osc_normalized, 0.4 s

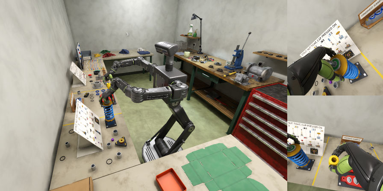R 496 -366 307, 9 49 -87, 98 -19 -1, 31, tips 16 22 124, 24 67 125, 7 68 125, -10 43 56, -22 42 51. L 550 -122 243, 4 1 -100, -100 2 -4, 80, tips 16 2 125, 24 -93 126, 5 -93 125, -10 -40 58, -21 -41 52. Base. Camera 607 951 929, -30 -80 -51, -94 35 0

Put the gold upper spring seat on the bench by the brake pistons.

[0.000, 0.000, 0.000, 0.000, 0.000, 0.000, 0.66, 0.000, 0.000, 0.000, 0.000, 0.000, 0.000, 0.000, 0.000, 0.000, 0.000, 0.000, 0.000, 0.000, 0.000, 0.000, -0.006, -0.001, 0.112, 0.000, 0.000, 0.000, -0.36, 0.000, 0.000, 0.000, 0.000, 0.000, 0.000, 0.000, 0.000, 0.000, -0.003, -0.007, -0.005, 0.000, 0.000, 0.000, 0.000, 0.000, 0.000]
